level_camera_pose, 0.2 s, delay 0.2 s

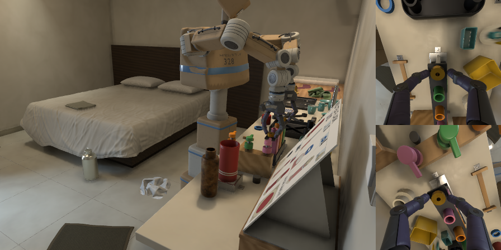R 362 391 1020, 0 100 1, -51 -1 86, 36, tips 0 -27 146, 0 26 147. L 493 392 1240, 0 100 1, 86 1 -51, 35, tips 0 27 146, 0 -25 146. Base. Camera 544, 0 33 94, 100 -1 0
R591598505500600501449499586036t500500500i500500500 L623598560500600501586501449035t500500500i500500500 B500500500

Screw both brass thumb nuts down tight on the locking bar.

R591598505500600501400499508036t500501500 L623598560499600500591501541035i500501500
